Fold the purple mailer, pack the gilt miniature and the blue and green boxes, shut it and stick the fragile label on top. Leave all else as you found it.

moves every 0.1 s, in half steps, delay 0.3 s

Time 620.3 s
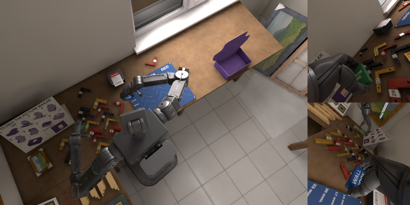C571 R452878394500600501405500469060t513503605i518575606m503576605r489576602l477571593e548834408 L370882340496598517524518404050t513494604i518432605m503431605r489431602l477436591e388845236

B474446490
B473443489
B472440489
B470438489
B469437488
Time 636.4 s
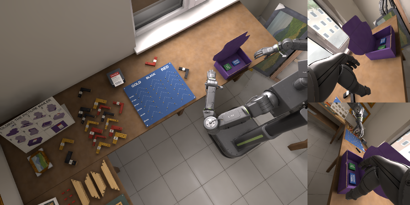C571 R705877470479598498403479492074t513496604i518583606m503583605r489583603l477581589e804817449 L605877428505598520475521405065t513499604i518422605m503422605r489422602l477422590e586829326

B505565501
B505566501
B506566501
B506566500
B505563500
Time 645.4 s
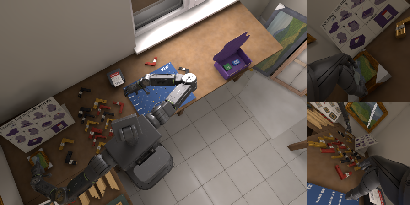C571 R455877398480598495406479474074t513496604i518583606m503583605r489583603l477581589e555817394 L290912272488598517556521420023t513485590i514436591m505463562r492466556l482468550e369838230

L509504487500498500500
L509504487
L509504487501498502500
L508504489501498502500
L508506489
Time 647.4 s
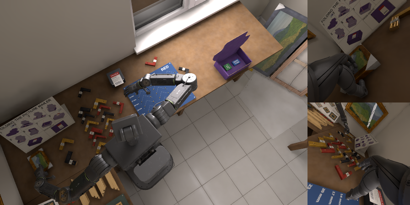C571 R456877398480598495406479474074t513496604i518583606m503583605r489583603l477581589e555817394 L293919268487598517558521422023t513485590i514436590m505463562r492466556l482468550e372843230

Li499499501
Li499499501
Lt501496500i500504500
Li501505500
Lt501496500
Lt501497500i501505500
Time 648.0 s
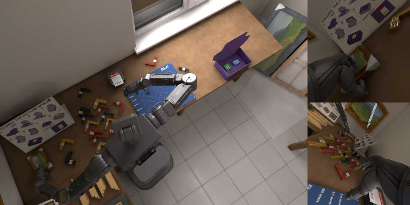C571 R456877398480598495406479474074t513496604i518583606m503583605r489583603l477581589e555817394 L293918268487598517558521421022t513485590i513437591m505463562r492466556l482468550e372842230

Lt500498500i500505500
L501502497t499503500
Li500505500
L501504497t500503500
Li500504501
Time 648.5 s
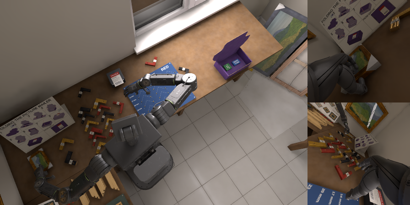C571 R456877398480598495406479474074t513496604i518583606m503583605r489583603l477581589e555817394 L293918268487598517558521422016t514480591i514441591m505463562r492466556l482468550e372842230

L504506498i500504501
Li501505501
hold
Li501505500
Li500505500
Li500505500
hold
L503506496i501505500
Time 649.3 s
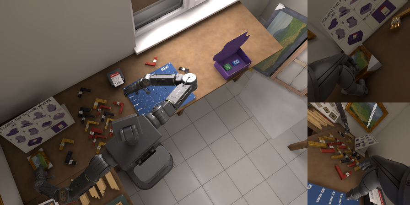C571 R456877398480598495406479474074t513496604i518583606m503583605r489583603l477581589e555817394 L293918268487598517558522422016t514483590i515446591m505463562r492466556l482468550e372842230

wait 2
Li500504501
Li500504501
Li500504501
Li500505500
hold
Lt500497499i500502499
Lt501487496i502510494m501500499r500500498l501499499
Lt502478492i504517489m501500497l501500498
Lt503475489i505521485r500500497l501500498
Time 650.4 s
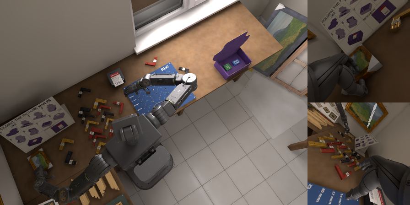C571 R456877398480598495406479474074t513496604i518583606m503583605r489583603l477581589e555817394 L293918268487598517558521422013t514484590i515452591m505463562r492466556l482468550e372842230

Lt503476488i506522483m500500497l500500498
Lt503477487i506523482m500500497r500500498l500500498
Lr500500498l500500498
hold
Lm500500498r500500498l501499498
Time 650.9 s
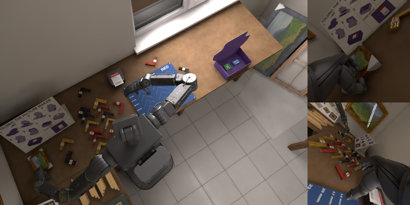C571 R456877398480598495406479474074t513496604i518583606m503583605r489583603l477581589e555817394 L293918268488598517558521422010t514479592i515450592m506463558r492466553l482467547e372842230

hold
L497502499500500500500t503478486m500500498r500500498l500499498
L498498501
L499494503m500499498r499499498
L501484502
L501472502
L502456499
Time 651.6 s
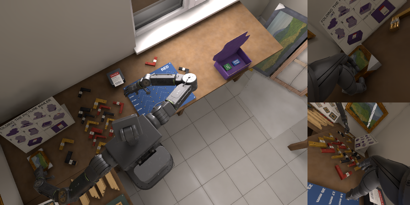C571 R456877398480598495406479474074t513496604i518583606m503583605r489583603l477581589e555817394 L293918268488598516558520421009t514478593i515450592m506463554r492466549l482466544e372841229

L504444498t502478484i506523481r500499499l500499499
L504454500
L503470501503500501500
hold
hold
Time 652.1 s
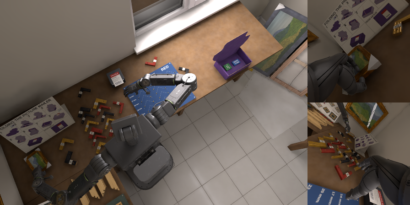C571 R455877398480598495406479474074t513496604i518583606m503583605r489583603l477581589e555817394 L293911268488598516558520421009t515478593i515450592m506462553r491465547l482465543e372837225

hold
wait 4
L504498500
hold
Lt500478483r500499500
L502496499
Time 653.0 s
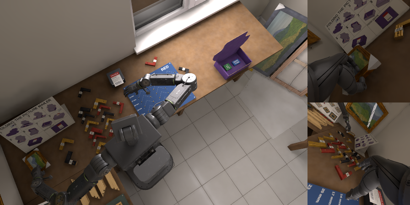C571 R455877398480598495406479474074t513496604i518583606m503583605r489583603l477581589e555817394 L293909268488598517559521422009t515478593i515450592m506462553r492465547l482465543e372834223

hold
Li505523482
L508494503501506502500
L523482516501518502500
L538472529501530502500
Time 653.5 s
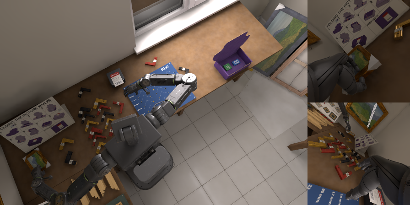C571 R455877398480598495406479474074t513496604i518583606m503583605r489583603l477581589e555817394 L293909268488598517559521422009t515478593i515450592m506462553r492464547l482465543e372834223

L546462538500536500500
L552460540500540500500e493464486
L554460541500542500500
L556460544500542500500i505524480
L561460546502542499500
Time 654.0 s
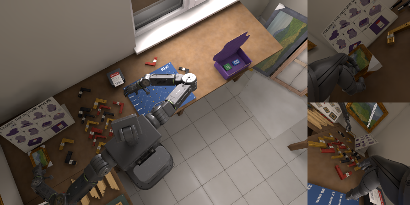C571 R455877398480598495406480474074t513496604i518583606m503583605r489583603l477581589e555817394 L298905272489598518548521415009t513477593i516450592m506462553r492464547l482465543e372831221

L567460553502544499500
L576460559502546499500
L587462568502546499500e488466499
L594466573502544499500
L598470578502542499500i505524481
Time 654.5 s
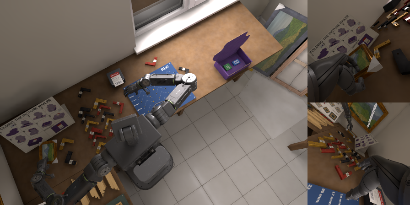C571 R455877398480598495406480474074t513496604i518583606m503583605r489583603l477581589e555817394 L309898281495598520521521404009t512477593i516449593m506462553r492464547l482465543e371824218

L601472579500540500500
L603474580500540500500e479476516
L603474580502538499500
L602474581502538499500
L602474581501538497500
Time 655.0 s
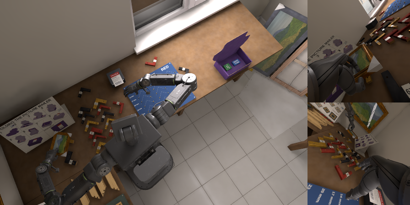C571 R455877398480598495406480474074t513496604i518583606m503583605r489583603l477581589e555817394 L327892296501598520492520402009t512477593i515449593m506462553r492464547l482465543e369818219

L602474581502538499500
L602474582502538499500
L601474583502538499500
L601474583502538499500
L589476573500534500500
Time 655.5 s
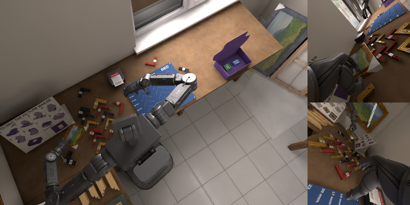C571 R456877398480598495406480474074t513496604i518583606m503583605r489583603l477581589e555817394 L348887312506598519466520408009t512477593i515449593m506462553r492464547l482465543e366819223

L560482549
hold
L512494507502504499500
hold
Lt505479484
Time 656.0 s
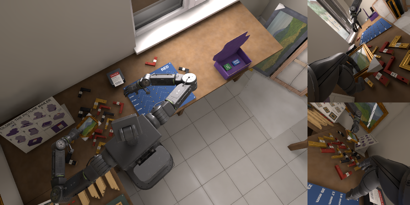C571 R456877398480598495406480474074t513496604i518583606m503583605r489583603l477581589e555817394 L367883327511598517445520419008t512477593i515449593m506462553r492464547l482465543e365832231

hold
B499497500
B496491499
B493484497
B490478496
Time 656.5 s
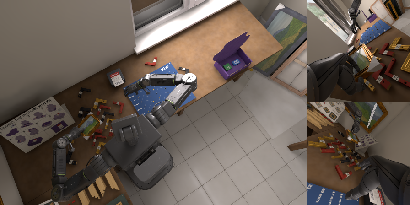C571 R456877398480598495406479474074t513496604i518583606m503583605r489583603l477581589e555817394 L368882328511598517444520420009t513477593i515449593m506462553r492464547l482465543e365833232

L507496501 B488471495
B485464494
B482458492
B480453491
B478448491
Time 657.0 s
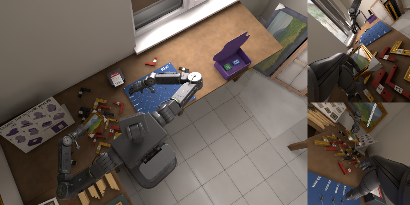C571 R467877401480598495405480475074t513496604i518583606m503583605r489583603l477581589e566817396 L378882332511598517443520420009t513477593i515449593m506462553r492464547l482465543e374833237

B476444490
B474441490
B473439489
B473437489
B472436489
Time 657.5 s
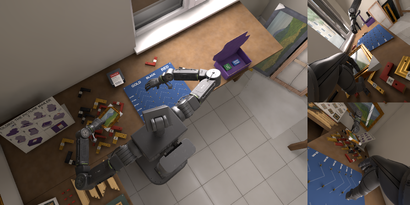C571 R498877410480598496404480479074t513496604i518583606m503583605r489583603l477581589e598817401 L408882344512598516440520422009t513477593i515449593m506462553r492464547l482465543e400833248

B472435488
B472436488
B473437489
B474439489
B475442490
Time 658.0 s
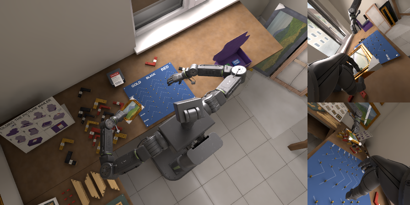C571 R540877419480598497404479483074t513496604i518583606m503583605r489583603l477581589e639817407 L447882357513598516437520425009t513477593i515449593m506462553r492464547l482465543e435833262

B477446491
B479451491
B481456492
B483461493
B485466494
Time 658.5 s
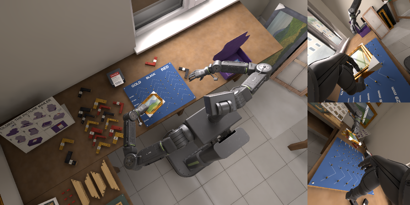C571 R580877427479598497403479487074t513496604i518583606m503583605r489583603l477581589e678817410 L484882369513598515434520428009t513477593i515449593m506462553r492464547l482465543e468834274

B488473495
B492480496
B495487498
B497494499
B499496500
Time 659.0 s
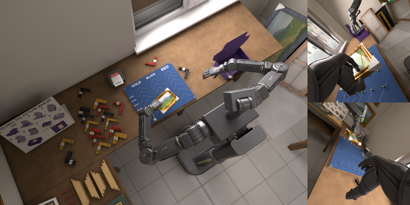C571 R605877431479598498403479489074t513496604i518583606m503583605r489583603l477581589e702817411 L508882375513598515432520429009t513477593i515449593m506462553r492464547l482465543e489834281

B500491500
B499484500
B498476500
B497468500
B496461501
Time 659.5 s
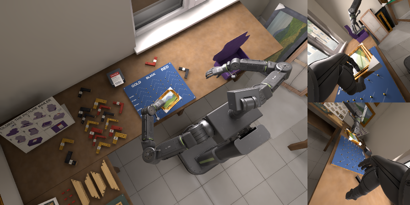C571 R609877431480598498403480489074t513496604i518583606m503583605r489583603l477581589e708817412 L512883376514598515432521430009t513477593i515449593m506462553r492464547l482465543e494834283

B496455501
B496450500
B495445500
B494441500
B494437500
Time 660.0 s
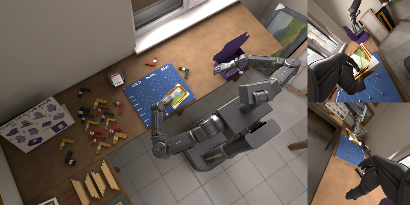C571 R627877440480598498403480489074t513496604i518583606m503583605r489583603l477581589e724817420 L529882384514598515432520430009t513477593i515449593m506462553r492464547l482465543e511833291

B494435500
B494433501
Lt504479483 B494433501
B494433501
B494434500
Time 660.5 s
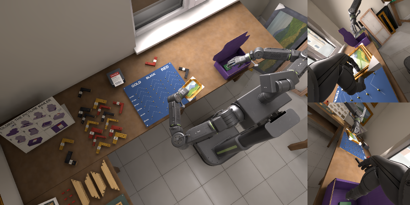C571 R656877454480598498403479489074t513496604i518583606m503583605r489583603l477581589e754817435 L559882399514598515432520430009t513477593i515449593m506462553r492464547l482465543e541833305

B494435500
Li505524482 B494438500
B495442500
B495447500
B496452501
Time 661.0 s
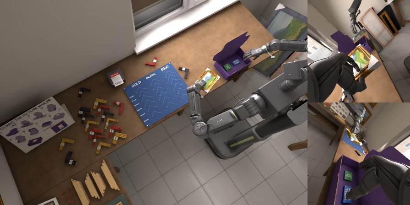C571 R689877471479598498403479489074t513496604i518583606m503583605r489583603l477581589e787817451 L592882415514598515432520429009t515477593i515449593m506462553r492464547l482465543e574834321

B496457501
B497463500
B497470500
B498478500
B499486500
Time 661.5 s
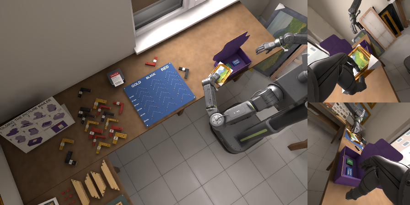C571 R715877484479598498403479489074t513496604i518583606m503583605r489583603l477581589e812817464 L618882428513598515432520429009t515477593i515449593m506462553r492464547l482465543e600834334

B500493500
hold
hold
hold
hold
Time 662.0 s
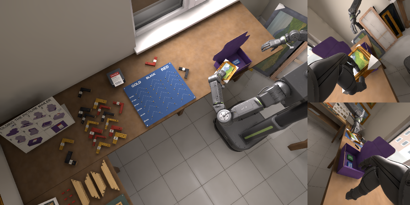C571 R725877488479598498403479489074t513496604i518583606m503583605r489583603l477581589e822817469 L627882433513598515432520429009t516477593i515449593m506462553r492464547l482465543e609834338

L523504525500506500500
L542510551500512500500
L558516572500516500500
L563516579502518499500
L564516580502518499500t500479482
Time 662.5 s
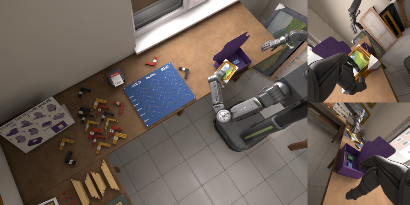C571 R724877488480598498403479489074t513496604i518583606m503583605r489583603l477581589e822817469 L628883433514598515432520430009t516477593i515449593m506462553r492464547l482465543e610834339

L566516580503518501500
L566516580501518502500
L563518579501518502500
L559518574500518500500
L554518568502516499500
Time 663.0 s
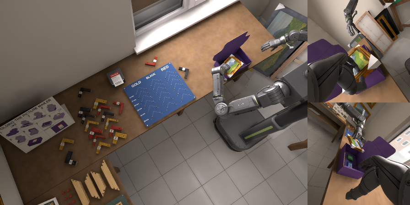C571 R724877488480598498403479489074t513496604i518583606m503583605r489583603l477581589e822817469 L640886449516598513424521438009t516477593i515449593m506462553r492464547l482465543e613848357

L549516563502514499500
L544516557503512501500
L532512540503510501500
hold
hold
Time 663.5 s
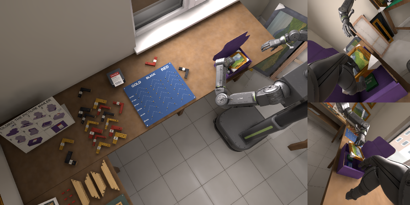C571 R724877488480598498403479489074t513496604i518583606m503583605r489583603l477581589e822817469 L652891464517598511417520448009t516477593i515449593m506462553r492464547l482465543e619855376

L502498499
hold
hold
hold
hold
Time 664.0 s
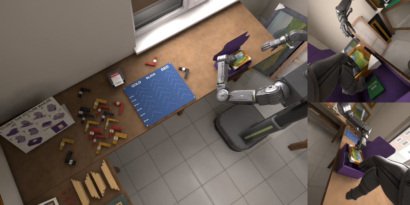C571 R725877488479598498403479489074t513496604i518583606m503583605r489583603l477581589e822817469 L656892469517598511415520452008t516477593i515449593m506462553r492464547l482465543e622856382

L498498496
L496498497
Lt499480482
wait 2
L495508504
L493520510500502500500
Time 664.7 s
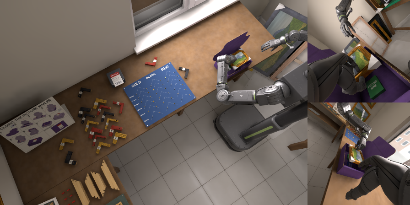C571 R724877488479598498403479489074t513496604i518583606m503583605r489583603l477581589e822817469 L655892469517598511415520452008t515477593i515449593m506462553r492464547l482465543e622856382

L493540512500504500500
L495556509
L497568504t503481484i506525480
L497572499
L499564498
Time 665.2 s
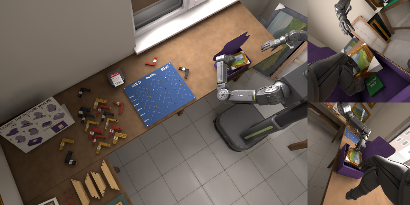C571 R725877488480598498403479489074t513496604i518583606m503583605r489583603l477581589e822817469 L654897471517598510414520453008t512476593i515448594m506462553r492464547l482465543e623856384

L500550496
L501538497
L501530497
hold
hold
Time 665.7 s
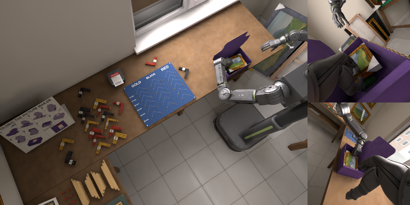C571 R725877488479598498403479489074t513496604i518583606m503583605r489583603l477581589e822817469 L654910471517598510414520454007t512475592i515448594m506462553r492464547l482465543e627859386

hold
hold
L499498498
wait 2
Lt503482486i506526478
hold
